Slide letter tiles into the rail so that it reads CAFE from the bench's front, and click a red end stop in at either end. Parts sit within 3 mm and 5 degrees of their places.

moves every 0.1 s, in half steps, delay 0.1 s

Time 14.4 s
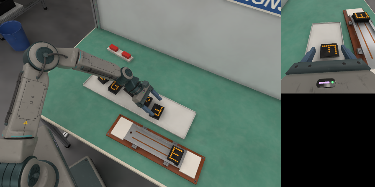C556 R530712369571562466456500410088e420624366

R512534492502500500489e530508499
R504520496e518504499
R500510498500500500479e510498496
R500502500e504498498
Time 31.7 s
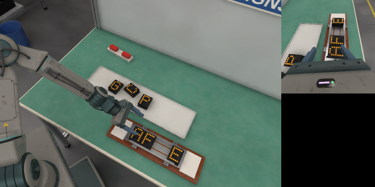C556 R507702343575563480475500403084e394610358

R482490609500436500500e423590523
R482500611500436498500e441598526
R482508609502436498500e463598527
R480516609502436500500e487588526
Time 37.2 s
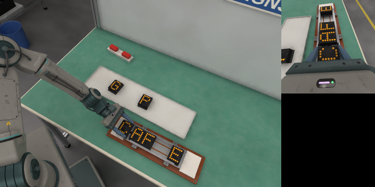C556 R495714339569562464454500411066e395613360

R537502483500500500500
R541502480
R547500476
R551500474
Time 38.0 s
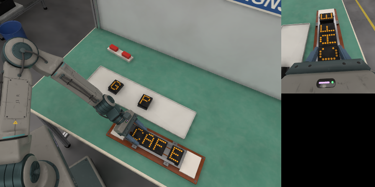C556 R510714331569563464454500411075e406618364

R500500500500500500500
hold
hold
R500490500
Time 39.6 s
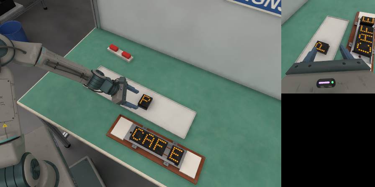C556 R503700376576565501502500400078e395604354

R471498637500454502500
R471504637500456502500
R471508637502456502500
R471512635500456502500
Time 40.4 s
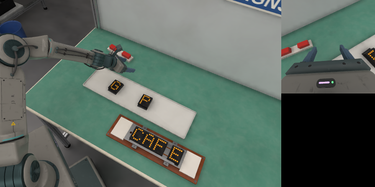C556 R492701432560566545560500420078e404610359

R473520619500462502500
R478520599502472502500e600534506
R481524579500482502500e576542509
R492518550500490502500e548536510
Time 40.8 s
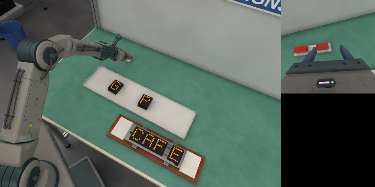C556 R486705457546567558579500438078e426614360

R497516526e522524509
R498510510e508512504
Re502504502
hold
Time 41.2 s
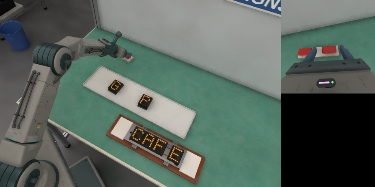C556 R484708464543568560581501442078e433619361

hold
R508516508500500500497
R515530515500500498500
R517538515
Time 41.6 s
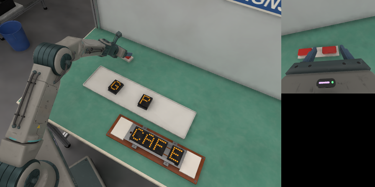C556 R485709465543567560581501442076e434620362

R510528510502500500489
R504516504502500500500
R500508500500500500479
hold
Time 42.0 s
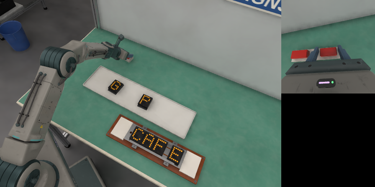C556 R488715467543567561581501442064e434627365

R500500500
hold
hold
R500492500
R502480498
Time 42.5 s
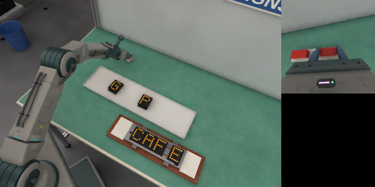C556 R487715467543567560581501442055e435627365

R506464490500502500500
R513458478500506500500
R526458459500512500500
R541466436500520500500
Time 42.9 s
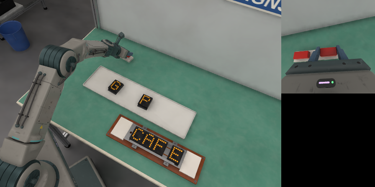C556 R489709465544567560580501440055e436622362

R554478410500528500500
R562488394500534500500
R568492389500536500500
R571492385498536500500
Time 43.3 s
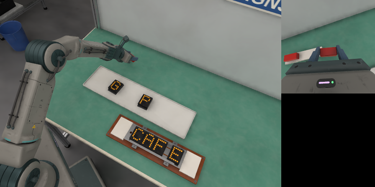C556 R498704448554567551568501427055e429613359

R571492383498536500500
R569492383500536498500
R567494384500536498500
R564496386498536500500
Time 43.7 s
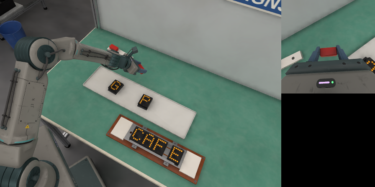C556 R512703425565567536548501412055e424608357

R569496383498536500500
R569498381500536500500e523490487
R565500384500536500500e524496489
R565502384500536500500
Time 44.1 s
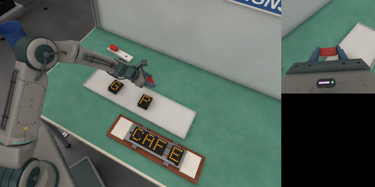C556 R526702401572567519524501403055e428605354

R567504384500534500500
R565506384500534500500
R563506384498536500500
R563504384500536500500
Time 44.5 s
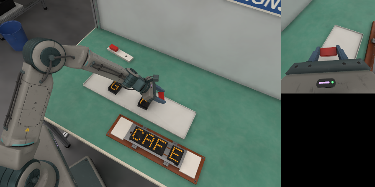C556 R539703377574567501500501400055e435605351

R563504384500536500500
R563506384500534500500
R562508386500534500500
R558508390500532500500
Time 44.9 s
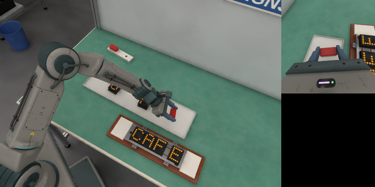C556 R552704353572567482475501403055e447605346

R550510406500528500500
R541512424500520500500
R526514449500512500500
R515510471500506500500
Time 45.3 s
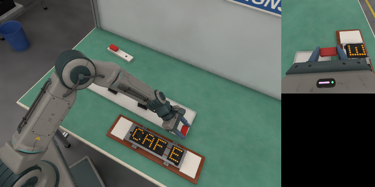C556 R562706333567567468456501410055e459608341

hold
R502502498
hold
hold
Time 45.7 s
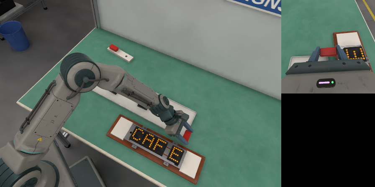C556 R564708329566567466454501411055e461609340

hold
hold
R505500478e502502502
R510500456e506500496
R515502431e510500492
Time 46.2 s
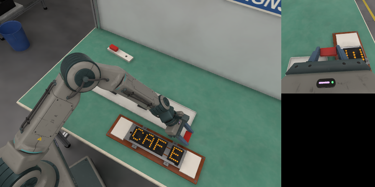C556 R565708327566567466454501411055e461609340

R511502418e510502492
R497506416e498510510
R481508425e485520529
R472512447e476528541
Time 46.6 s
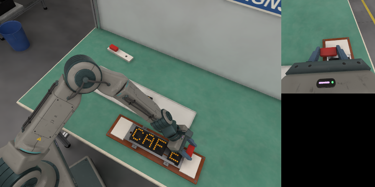C556 R565709310566568467454501411055e463610340

R471514469e474532543
R472512489e477524535
R476506503e477512525
R480502509e481506517
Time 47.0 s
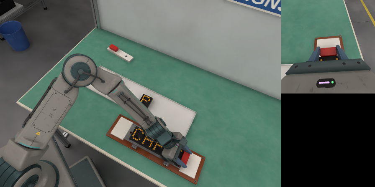C556 R559711305565568466454501411055e458616348

R484504507e488500512
R488504506e492502508
R492506504
R498506500
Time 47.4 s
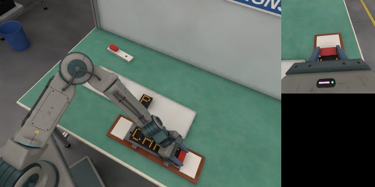C556 R556712307565568466454501411055e454617351

R502506500
hold
hold
hold
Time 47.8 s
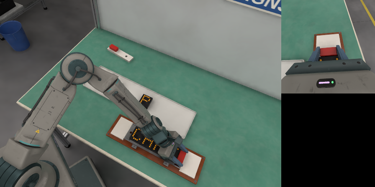C556 R556713307566568466454501411055e454619352

R500508500
R500516498
R500514500
R500512500
